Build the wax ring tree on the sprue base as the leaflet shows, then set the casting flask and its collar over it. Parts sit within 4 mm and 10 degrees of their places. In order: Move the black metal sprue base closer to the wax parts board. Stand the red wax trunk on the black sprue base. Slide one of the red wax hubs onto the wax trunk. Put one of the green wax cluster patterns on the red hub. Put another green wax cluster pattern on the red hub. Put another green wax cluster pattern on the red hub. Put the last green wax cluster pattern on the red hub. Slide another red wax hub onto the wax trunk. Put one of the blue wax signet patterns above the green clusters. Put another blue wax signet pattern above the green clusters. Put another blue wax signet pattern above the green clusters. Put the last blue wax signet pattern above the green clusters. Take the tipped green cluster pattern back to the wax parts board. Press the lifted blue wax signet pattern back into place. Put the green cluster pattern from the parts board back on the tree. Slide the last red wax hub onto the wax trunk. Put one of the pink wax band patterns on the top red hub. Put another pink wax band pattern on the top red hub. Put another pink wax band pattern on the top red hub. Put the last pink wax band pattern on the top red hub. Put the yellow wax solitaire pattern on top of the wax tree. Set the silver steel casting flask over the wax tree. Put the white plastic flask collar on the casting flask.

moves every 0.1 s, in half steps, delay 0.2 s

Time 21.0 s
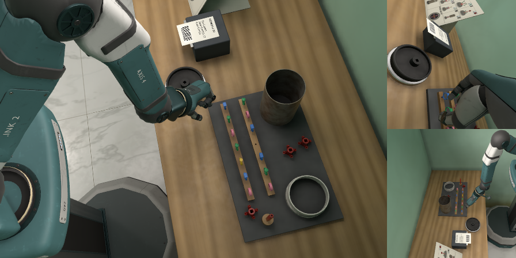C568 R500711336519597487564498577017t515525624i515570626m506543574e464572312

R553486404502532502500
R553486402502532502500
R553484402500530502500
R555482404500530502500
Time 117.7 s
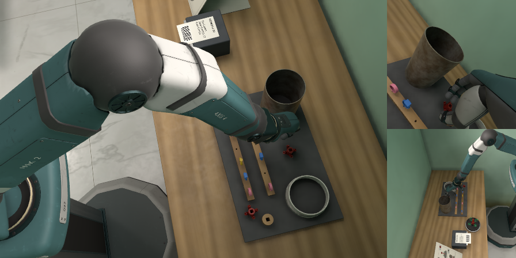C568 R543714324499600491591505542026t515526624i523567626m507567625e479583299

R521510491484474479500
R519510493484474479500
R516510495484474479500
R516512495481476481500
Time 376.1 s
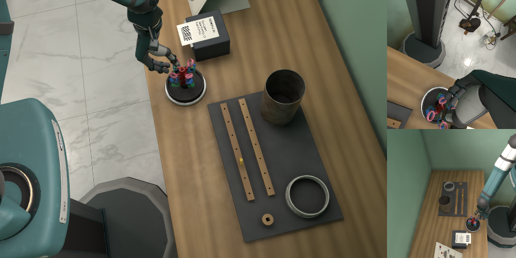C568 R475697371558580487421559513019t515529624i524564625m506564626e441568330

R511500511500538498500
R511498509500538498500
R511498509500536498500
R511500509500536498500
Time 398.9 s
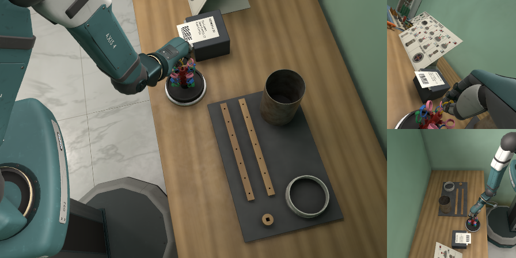C568 R481700374509596525568476569000t514543623i524552626m506553625e449570326

hold
R500508500
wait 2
R500504498i499496498m500495497
R500500498
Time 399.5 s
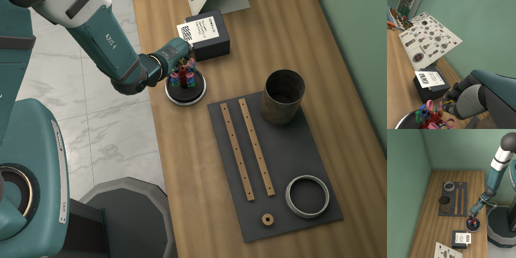C568 R481700374509596525568476569000t514543623i524553626m506553625e449570326

R496494498
R494488496502500500500
R496488498m499497499
hold
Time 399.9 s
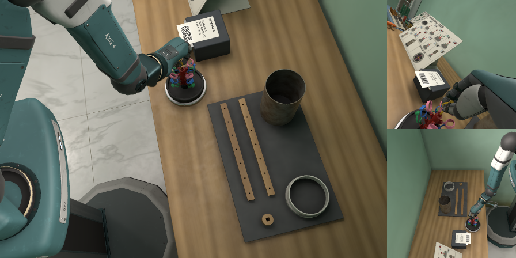C568 R480699374509596525569476569000t514542624i524552625m507553624e448569325

R500500500
hold
hold
R502504500i500498499
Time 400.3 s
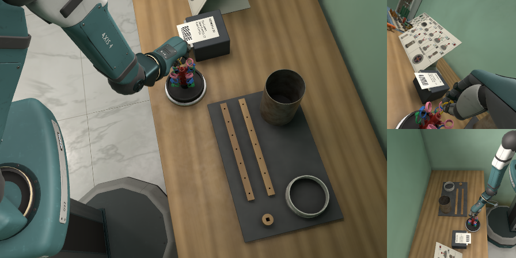C568 R480699374509596525569476569000t514542624i524552625m506553624e448569325

R504508502502500498500
R506508502
R504506502
R504504500
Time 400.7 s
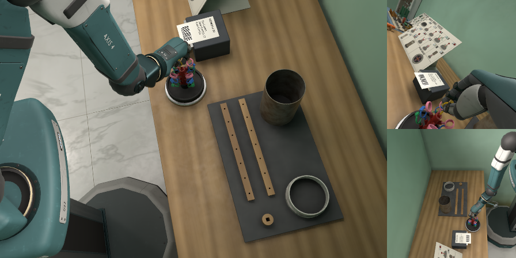C568 R481700374510596526568474568000t514542624i524552625m506553624e449570326

R504504500
hold
R500502500
R498502500
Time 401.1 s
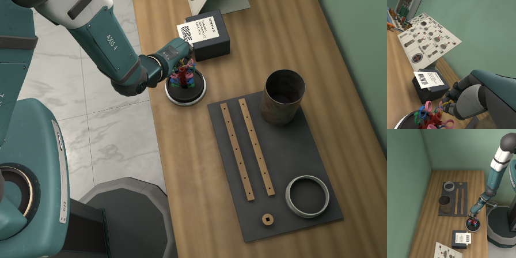C568 R481701374510596526569474568000t514542624i524552625m506553625e450571327

R498504500
Ri499498500m500496498
hold
hold
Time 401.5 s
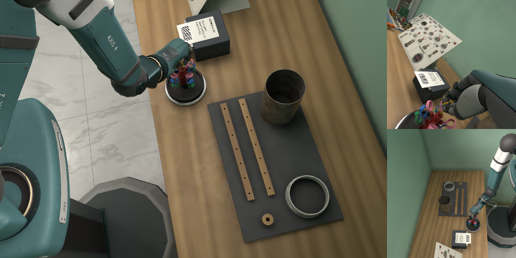C568 R481701374510596526568474568000t514542624i524552625m506553624e450572327

R502502498504506504500t500503499
R502504496510510507500
R502506496511512509500t501502499i500499499m500497498
R500506498509512509500m500498499
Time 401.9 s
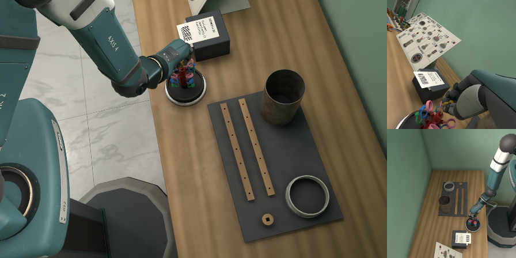C568 R481702374508595529572474565000t514542624i524552625m506552624e450572327

R500506498509510509500
R500504498510510507500
R500504498506506504500t500501500
hold
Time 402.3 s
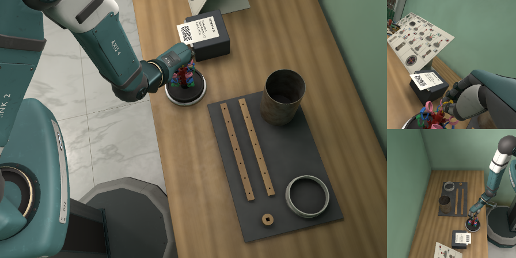C568 R481703374504593536579474556000t515542623i524552625m507553624e452574328

hold
hold
hold
Rm500499500
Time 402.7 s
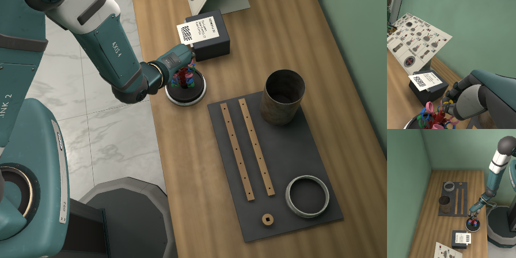C568 R481703374504593536579475556000t515542624i524552625m507553624e452574328

Rt500501500i500499500
Rt500499500i500501500m500501500
Rt500496500i500503500m500503500
Rt500494500i500506500m500505500
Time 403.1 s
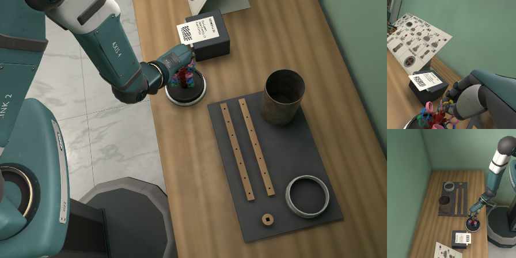C568 R481703374504593536579475556000t515542624i524553625m507554625e452574328

Rt500483500i500514500m500513500
Rt500481500
Rt500480500
Rt500492501
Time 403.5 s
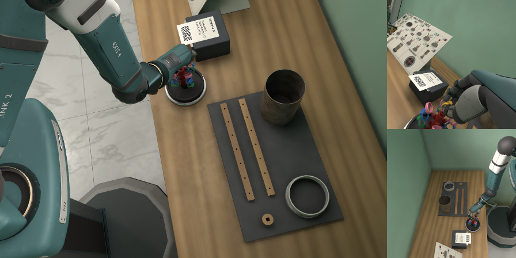C568 R481703374504593536579475556018t515530623i524564625m507564625e452574328

Rt500501501
Rt500505501
R502494500
R502488500
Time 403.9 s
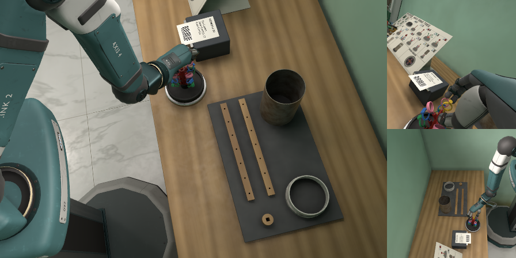C568 R481703374504593536579475556027t515525624i524567625m507567625e452575328

R500480500
R500474500
R500468500
R500464500
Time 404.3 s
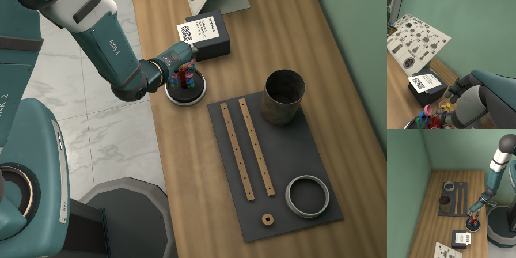C568 R481698374504593536579475556026t515526624i524567625m507567625e450571326

R500470500
R498480500
R500490500
hold
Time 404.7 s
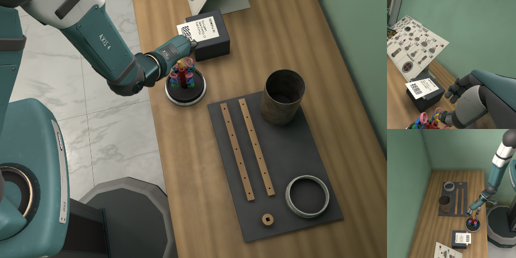C568 R481693374504593536579475556026t515526624i524567625m507567625e447566322

hold
hold
R504498506496500504500t500502500
R507496515491498507500t500504499i499499500m500499500
R509494521483496511500t500502500m499500500
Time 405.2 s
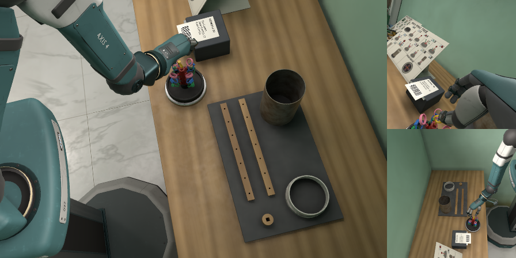C568 R481693374504593536579475556026t515526624i524567625m507567625e447565322

R508494523477494514500t500503499i499498500m500499500
R510496523473494518500t500500501i500498500m500498500
R513502521471494518500t500502500i500499500m500499500
R515512517471494518500t500502500m500499500
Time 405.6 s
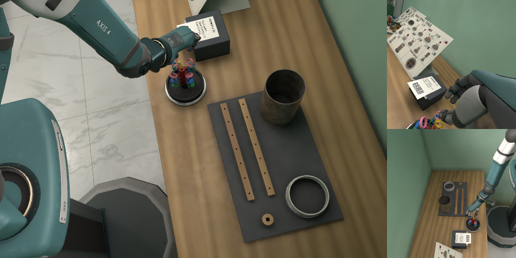C568 R483692378495597522579490561022t515529624i523566625m506566625e445562320

R519520515470494520500i500499500
R521526514470494520500t500499500
R523528510470494520500
R523528508470494520500
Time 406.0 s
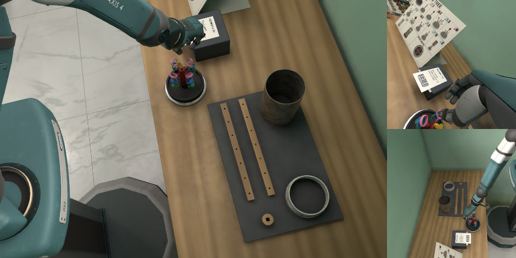C568 R486696382479598497575518564019t515531624i523565625m506565625e447566324

R519526509472494520500
R515524509472494520500
R512520507474496520500
R506516504479496516500
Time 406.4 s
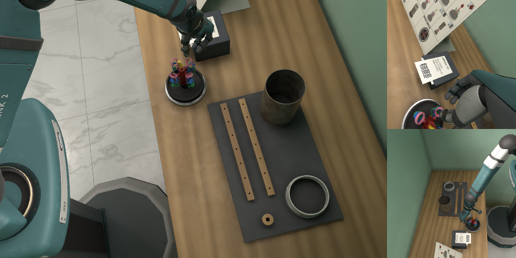C568 R489701383467592477569540561020t515529624i523564625m506565625e453577329

R502514502483496515500
R498512498487496509500
R496512496494498506500
R496508498
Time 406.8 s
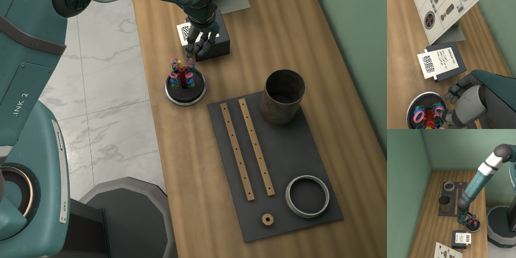C568 R490704383457582463561557555020t515529624i523564625m506565625e456585333

hold
R500500500500500500500
hold
R500500498
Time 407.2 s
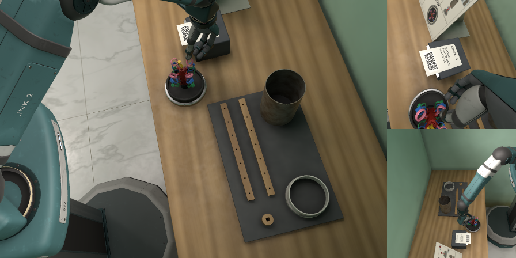C568 R489705382456581461560559554020t515529624i523564625m506565625e456586334

R498502496
R496506494
R495510492
R493512489
R493512491
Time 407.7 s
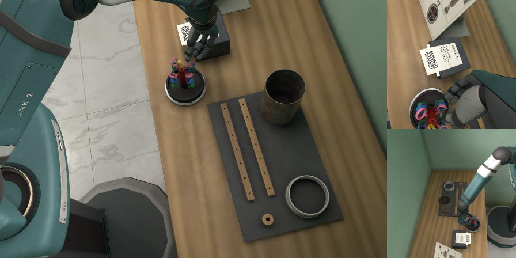C568 R488707381456581461560559554020t515529624i523564625m506565625e457586334

R492508493
R494506496
R496504496
R496502498
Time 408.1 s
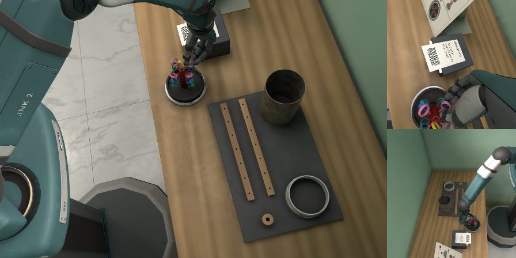C568 R487709380456581461560559554020t515529624i523564625m506565625e456586334

hold
R498502500i501501500
Rm500500501
hold
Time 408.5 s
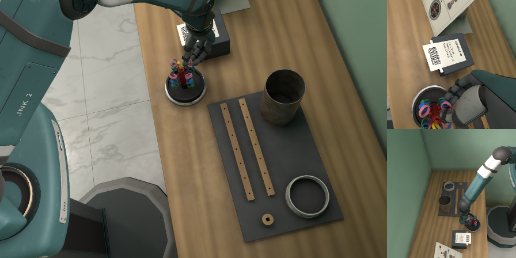C568 R487709380456581461560559554020t515529624i523564625m506565625e456586334

hold
hold
R500500500
R502498500m500502501
